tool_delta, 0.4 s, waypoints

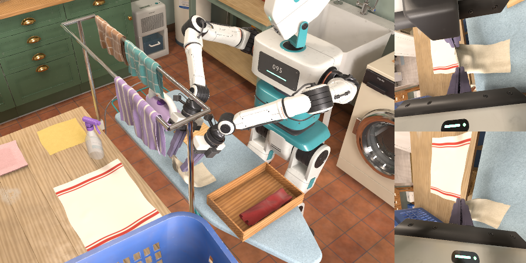R -104 1086 1128, -41 87 -28, 70 50 51, 2. L -52 1093 1056, -57 82 1, 71 49 51, 2. Base. Camera 2102, 0 66 76, 100 1 0

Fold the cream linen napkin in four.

R501499501500500500501 L499501502500500500501 B500500500
